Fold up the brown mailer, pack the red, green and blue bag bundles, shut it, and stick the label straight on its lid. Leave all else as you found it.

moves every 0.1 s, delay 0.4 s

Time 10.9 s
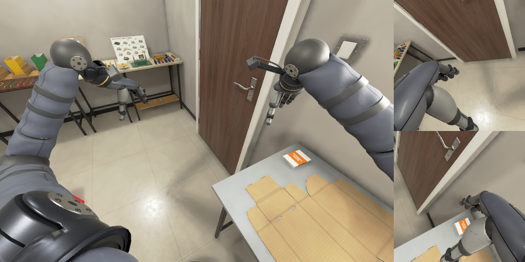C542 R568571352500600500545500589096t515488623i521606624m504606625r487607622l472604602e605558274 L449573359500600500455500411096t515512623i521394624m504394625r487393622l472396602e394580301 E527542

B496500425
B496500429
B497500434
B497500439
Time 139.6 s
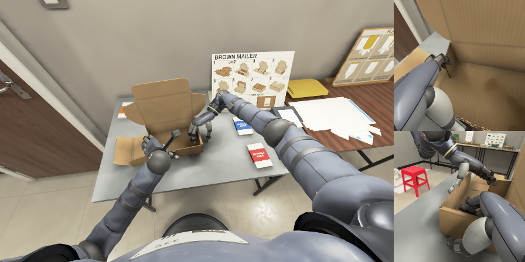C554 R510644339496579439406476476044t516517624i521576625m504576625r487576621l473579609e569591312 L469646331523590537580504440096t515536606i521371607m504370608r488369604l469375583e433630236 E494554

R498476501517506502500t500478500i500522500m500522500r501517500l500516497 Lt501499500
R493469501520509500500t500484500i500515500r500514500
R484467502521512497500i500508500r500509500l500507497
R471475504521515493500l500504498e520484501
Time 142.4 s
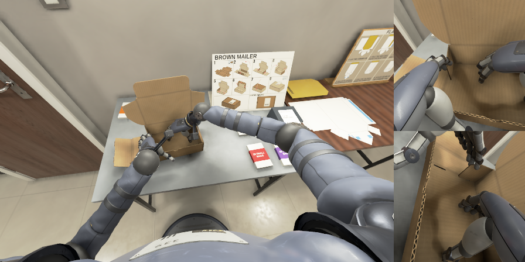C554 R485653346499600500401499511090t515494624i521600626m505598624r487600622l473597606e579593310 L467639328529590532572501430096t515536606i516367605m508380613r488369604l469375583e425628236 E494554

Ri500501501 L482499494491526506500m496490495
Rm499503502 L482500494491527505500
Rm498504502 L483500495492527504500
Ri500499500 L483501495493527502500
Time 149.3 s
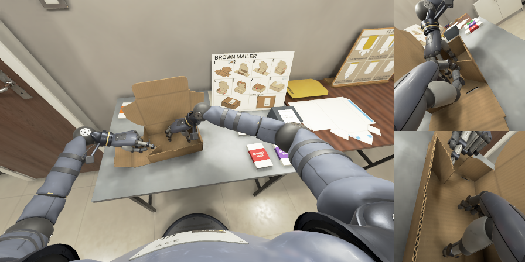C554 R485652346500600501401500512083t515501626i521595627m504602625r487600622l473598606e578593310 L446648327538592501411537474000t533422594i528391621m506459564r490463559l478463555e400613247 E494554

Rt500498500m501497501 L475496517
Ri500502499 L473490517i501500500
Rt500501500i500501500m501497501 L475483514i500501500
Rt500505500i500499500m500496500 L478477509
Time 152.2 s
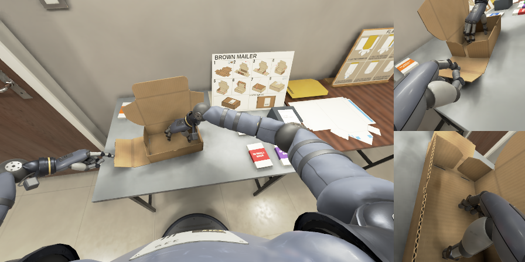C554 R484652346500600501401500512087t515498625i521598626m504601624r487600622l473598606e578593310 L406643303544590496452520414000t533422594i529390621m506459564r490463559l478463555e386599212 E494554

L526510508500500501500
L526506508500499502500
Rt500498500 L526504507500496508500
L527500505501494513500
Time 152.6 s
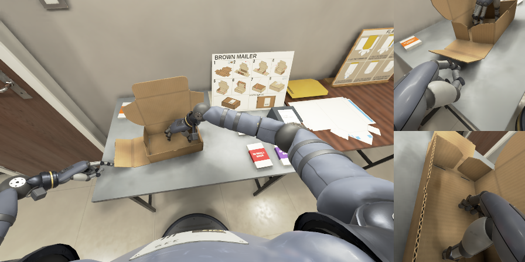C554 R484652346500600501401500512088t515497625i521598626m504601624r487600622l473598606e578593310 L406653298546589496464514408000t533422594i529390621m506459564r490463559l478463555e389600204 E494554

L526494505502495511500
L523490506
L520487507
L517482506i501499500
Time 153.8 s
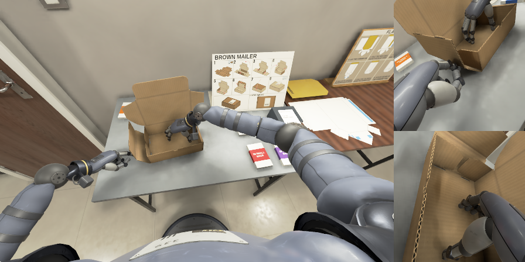C553 R485652347500600501401500512088t515497625i521598626m504601624r487600622l473598606e578593310 L433644306532595500469511406000t533422594i529391622m506459564r490463559l478463555e390602206 E494554

L463501493499507503500
L458493497499514506500i500498499
L460487502501519508500
L465485507503521507500i499502501
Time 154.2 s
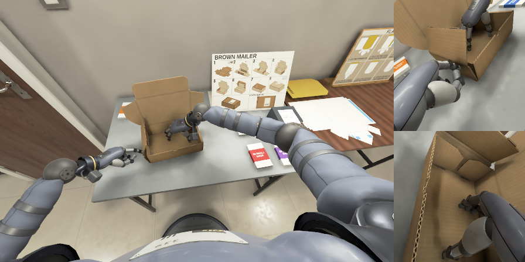C554 R484652346500600501401500512088t515497625i521598626m504601624r487600622l473598606e578593310 L437642308532595500468511406000t533422594i530390621m506459564r490463559l478463555e391605210 E494554

L475485512506521505500
L484485516509522502500i499502501
L491486518511522500500
L493486520512521499500
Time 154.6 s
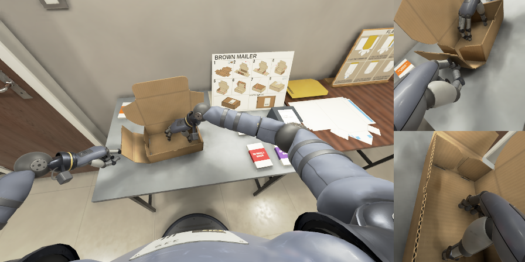C554 R484652346500600501401500512089t515496625i521598626m504601624r487600622l473598606e578593310 L420639306523597495448507415000t533422594i530388620m506459564r490463559l478463555e382593211 E494554

L493487520512521499500
L493487520511521499500
L495491514508515499500
hold
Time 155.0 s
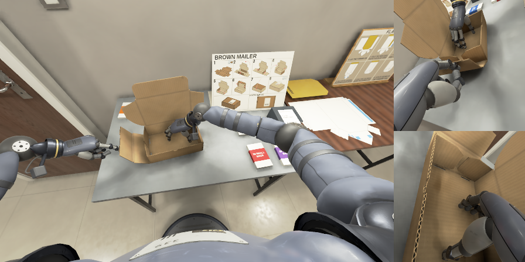C554 R484652346500600501401500512089t515496625i521598626m504601624r487600622l473598606e578593310 L413632313520598502424516437000t533422594i529390621m506459564r490463559l478463555e379591220 E494554

hold
L500500501
L500500502
Lt500501501
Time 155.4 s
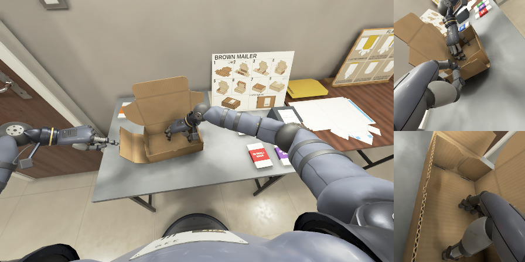C554 R484652346500600501401500512089t515496625i521598626m504601624r487600622l473598606e578593310 L411628319523597510412525460000t533422594i529390621m506459564r490463559l478463555e380594230 E494554

Lt499512513i498501501m500502509r500501503
Lt495536528i495502502m500495535r500502522l501504509
Lt490563530i493504503m499469555r498483552l500498535
Lt486576516i494504502m498435550r496448559l496468552
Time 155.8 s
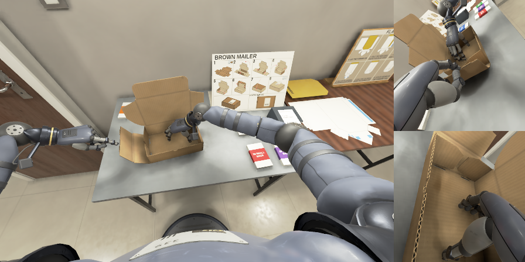C554 R484652347500600501401500512089t515496625i521598626m504601624r487600622l473598606e578593310 L411627319522597510412525460000t533422594i529390621m506459564r490463559l478463555e380594231 E494554

Lt487556503m499440527r497435539l491436539
Lt491532496r499451512l492439515
Lt496512497m500487499r501478499l498464496
Lr500488498l501485494
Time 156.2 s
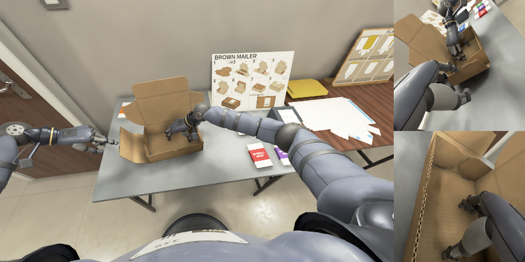C554 R484652347500600501401500512089t515496625i521598626m504601624r487600622l473598606e578593310 L411627319522597510412525460032t526467625i523392623m504446611r489460598l481466578e381594231 E494554

Ll501493496
L497505499501501499500t500493501i500511501m500506500r500506499l501503502
L490515495502504494500t500489501i500516501m500511500r500512500l500507504
L485524491503507490500t500487501i500514501m500511500r500512500
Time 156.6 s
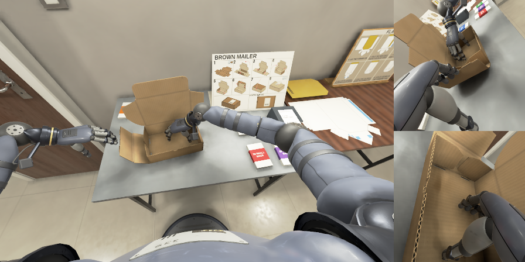C554 R484652347500600501401500512089t515496625i521598626m504601624r487600622l473598606e578593310 L411627319522597510412525460096t515511623i521394624m504395626r488400622l471401605e381594231 E494554

L483528489504509489500t500488500i500512500m500511500r500512500l501508503
L490525491503508491500t499488500i500512500m500512500r500512500l501511503
L507517499502505494500t499488500i500505500m500512500r500511500l500512502
L522510505501503497500t500495500i500505500m500510500r500505500l499503500
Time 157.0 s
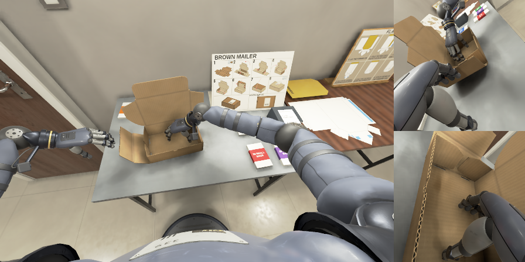C554 R484652347500600501401500512089t515496625i521598626m504601624r487600622l473598606e578593310 L408631318528595511412530464083t516503624i521407625m504402626r487405622l472402606e381596230 E494554

L528506508t500496500i500502500m500505500r500503500
L529505509t500499500i500502500m500500499l500501499
L529503510t501490499i500506499m500502499
L528500509t500499500i500501500m500501500l500502500
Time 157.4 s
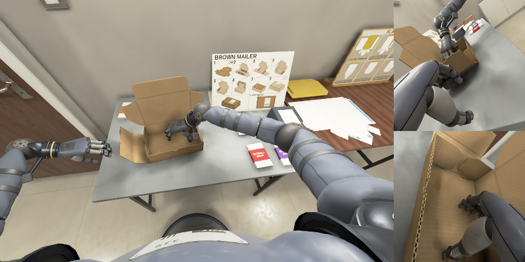C554 R485652347500600501401500512089t515496625i521598626m504601624r487600622l473598606e578593310 L408640315541591512413542474056t515489625i521418625m504416626r487418622l473417611e385601231 E494554

L524492508500499499500i500499500
L522487508500499498500t500503500
L522486508500500498500t500501500
L523487508501500497500
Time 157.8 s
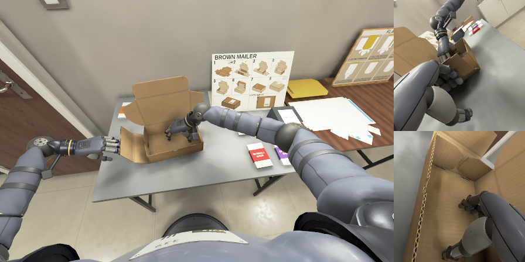C554 R484652347500600501401500512089t515496625i521598626m504601624r487600622l473598606e578593310 L420641318541591512413542475047t515483624i521423625m504420625r488420622l473418609e389605233 E494554

L525489508501500497500
L526492508501500497500
L526495509501500497500
L526500509500500497500
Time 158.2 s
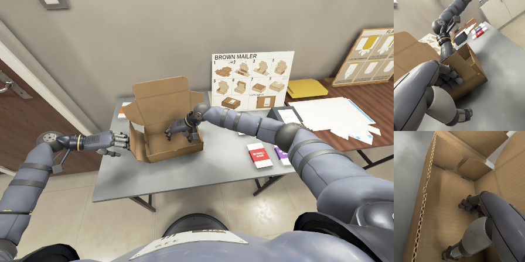C554 R484652347500600501401500512089t515496625i521598626m504601624r487600622l473598606e578593310 L430636321543590512414544475049t515486624i521421625m504421625r488420622l472418609e391607235 E494554

L525504509500500498500
L524508508
L522512507
L519514506500500502500i500498500
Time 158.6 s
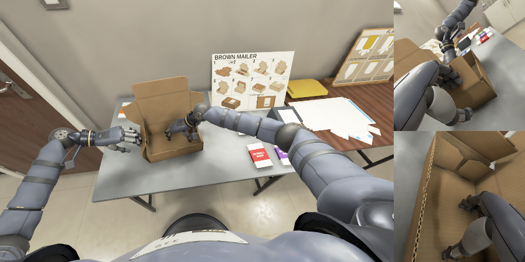C554 R484652347500600501401500512089t515496625i521598626m504601624r487600622l473598606e578593310 L441633325547587514416549475049t515486624i521422625m504421625r488420622l472418609e394610238 E494554

L513512505498500507500
L509510504496500512500
L505507503495500516500m500499501
L504506502495500518500
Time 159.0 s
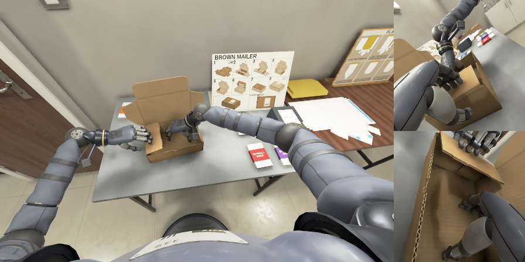C553 R484652347500600501401500512089t515496625i521598626m504601624r487600622l473598606e578593310 L451636327548587514417550475049t515486624i521421625m504422625r488420622l472418609e399613241 E494554

L503506502495500519500
L503507502494500519500
L501509502494500518500i500501500m500501500
L499510502496500515500
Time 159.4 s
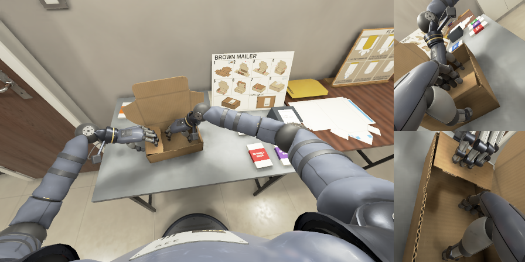C553 R484652347500600501401500512089t515496625i521598626m504601624r487600622l473598606e578593310 L454639328531595509409532473051t515486624i521420625m504420625r488420622l472418609e398612245 E494554

L499506501498500509500m499502500
hold
hold
Lm500503499
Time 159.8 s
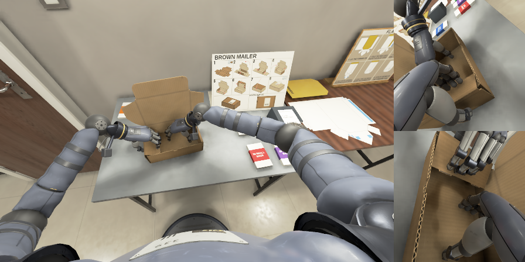C554 R484652346500600501401500512089t515496625i521598626m504601624r487600622l473598606e578593310 L453642328505600501404505472051t515486624i521420625m504419626r488420622l472418609e397609252 E494554

L499502501498500498500t500495500i500500501m501501499r500505500l500504500
L499502501493501494500i500500501
L499502501489502491500t500495500i501500500r500505500l500504500
L499501501488503489500t500496500i500500499r500500499l500504500
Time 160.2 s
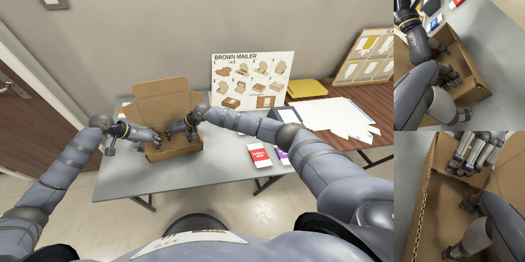C554 R484652347500600501401500512089t515496625i521598626m504601624r487600622l473598606e578593310 L453643328500600501404500472051t515486624i521420625m503419626r488420622l472418609e397608254 E494554

L499501500488503488500t500496500m500499500r501500500l500504500
L498501501488502489500t500496500m500499500r501500500l500504500
L499502501488502489500t500496500r500500501l500505500
L499502500488503489500t500496500l500505500
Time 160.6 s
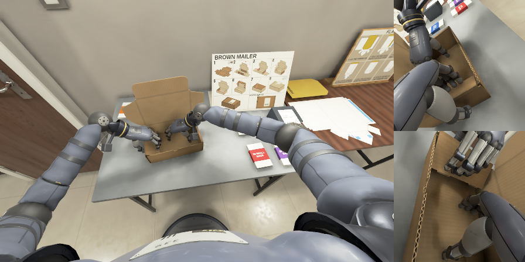C554 R484652346500600501401500512089t515496625i521598626m504601624r487600622l473598606e578593310 L453643328510599490404507473045t515481624i521420626m504420625r487423622l472422609e398608256 E494554

L499502500488503489500t500496500l500505500
L499502500488502489500t500497499i500503500m500501500r500501499l501495500
L500502500487502489500t500494498i500504500m500502500r500502499
L500503500487503489500t501493498i500505500m500503500l501496500
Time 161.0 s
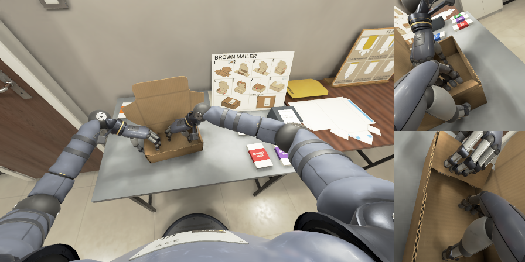C554 R484652346500600501401500512089t515496625i521598626m504601624r487600622l473598606e578593310 L453643327526593473405519475042t515476624i521420625m504419625r488422622l472428609e401609260 E494554

L500502501490502491500t501492499i500504500r500501500l500499500
L499502500494501495500t501492499i500503500m500502500l500499500
L498502500497501499500t501491498i500503500m500502500
L498502500t502490498i500504500m500503500
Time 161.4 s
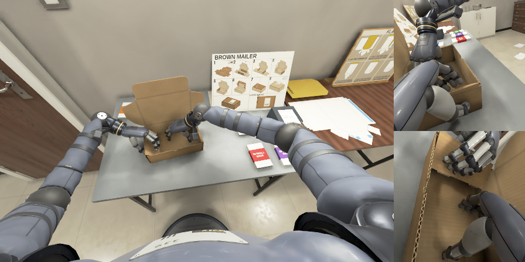C554 R484652347500600501401500512089t515496625i521598626m504601624r487600622l473598606e578593310 L453643326539581456408530474038t514474624i521423625m504420625r487423621l473424610e406609265 E494554

L498502500499500501500t502489497i500505499m500504499l500499500
L498503500499500501500t502489497r500502500
L498502500499500501500t501488497i500505499m500504500
Li500505499r500503500
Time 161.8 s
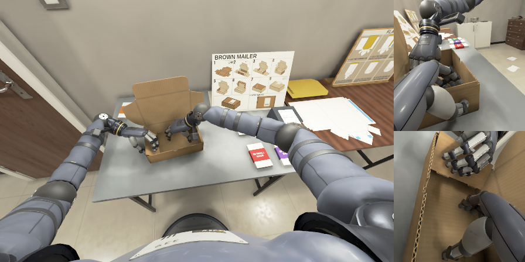C554 R484652346500600501401500512089t515496625i521598626m504601624r487600622l473598606e578593310 L453643325543575449410534474029t515470623i521427625m504423625r487422621l473422609e409609269 E494554

L499502501t501488497i500506499m500504500
Lt502487496i500507499m500505499r500503500
Lt502486495i500508498r500503499
L500501501t502485495i500509499m500505499
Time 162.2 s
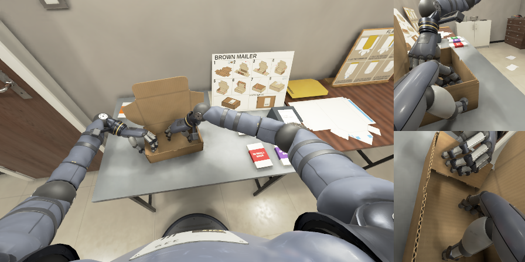C554 R484652346500600501401500512089t515496625i521598626m504601624r487600622l473598606e578593310 L452644325542575449409533474023t515466623i521429625m504426625r487423622l473421610e408608269 E494554

Lt502484494i500509498r500503500
Lt502483494i499509498m500504499
Lt502481493i499510498m500505499
Lt502480492i499511497r500503500
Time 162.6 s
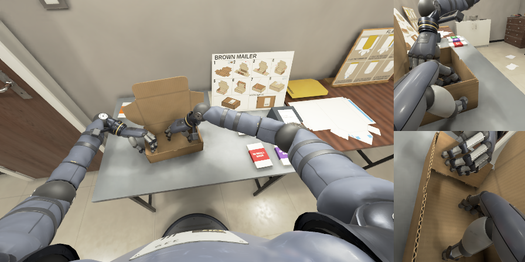C553 R484652347500600501401500512089t515496625i521598626m504601624r487600622l473598606e578593310 L452644325541575449409533474019t515464623i521431624m504428625r487426621l473421610e408608269 E494554

L500502501t502479491i500512497m500505498
Lt503478491i500513496m500506498r500503499
L500503501t503477490r500504499
Lt503476489i500513496
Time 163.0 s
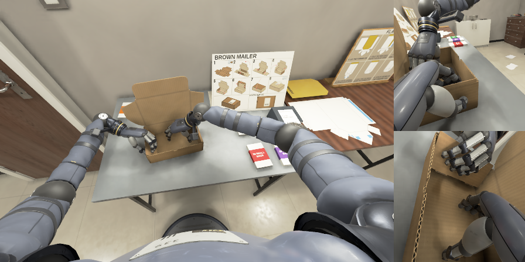C554 R484652347500600501401500512089t515496625i521598626m504601624r487600622l473598606e578593310 L452644325541575449409532474017t515463623i521432625m504430625r487428621l473421610e408608269 E494554

Lt502475489i500514496m500506498
Lt502474488
Lt503473488i499515495m500507498
hold
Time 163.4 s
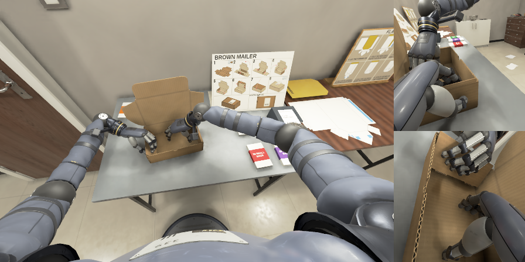C553 R484652347500600501401500512089t515496625i521598626m504601624r487600622l473598606e578593310 L452644325541575449409533474016t515463623i521433625m504431625r487430621l472421610e408608269 E494554

Lt503472486i499516495r501504499l500501500
hold
L501503501t503470485i500518494m501508497
L500505501498499500500
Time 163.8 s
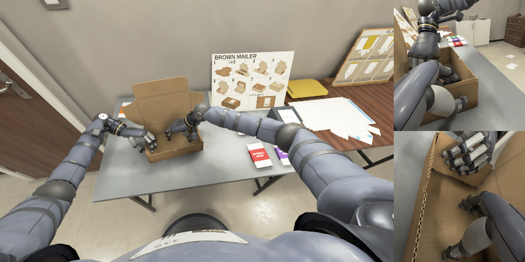C553 R484652347500600501401500512089t515496625i521598626m504601624r487600622l473598606e578593310 L451644325541576449409533475015t515462623i521433625m504431625r487430621l472421610e408608269 E494554

L500506501
L501507501498499501500
L501508501497498501500
L501509501
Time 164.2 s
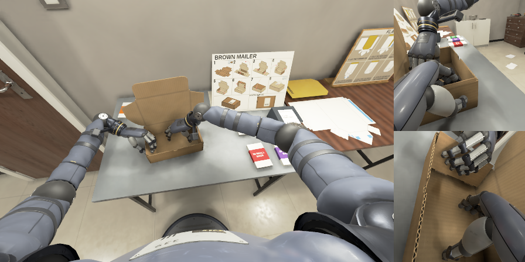C553 R484652347500600501401500512089t515496625i521598626m504601624r487600622l473598606e578593310 L451644325541576449409532475015t516462623i521433625m504431625r488430621l472422610e408608269 E494554

L501510501
L501511501497499501500
Rt501499500 L501511501496499501500t503470484l500501500
hold
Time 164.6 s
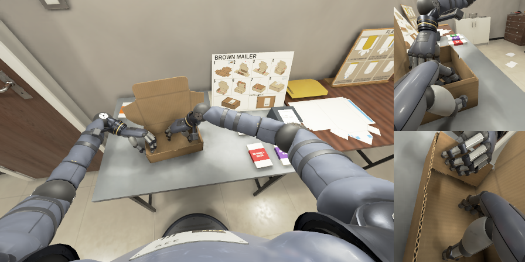C553 R484652347500600501401500512089t515496625i521598626m503601624r487600622l473598606e578593310 L451644325540576449408531475014t516461623i522433625m505431624r488431621l472422610e408608270 E494554

hold
Rt501500500m501497501
Rt501501500i500499500
hold
